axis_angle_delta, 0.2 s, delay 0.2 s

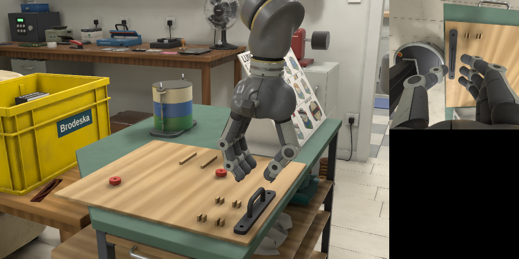R 336 335 103, 7 0 -100, 100 3 7, 25, tips 0 -26 176, 30 23 178, 0 23 178, -30 23 178. Base. Camera 59 1044 415, 48 -83 -30, -87 -50 -2

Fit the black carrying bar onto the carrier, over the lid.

position: 0.1 0.0 -0.9; rotation: 0.77 0.29 0.57 0.1; gripper: 2.5; thumb: 0.0 0.0 0.0; index: 0.0 0.0 0.0; middle: 0.0 0.0 0.0; ring: 0.0 -0.1 0.0
base: 0.0 0.0 0.0
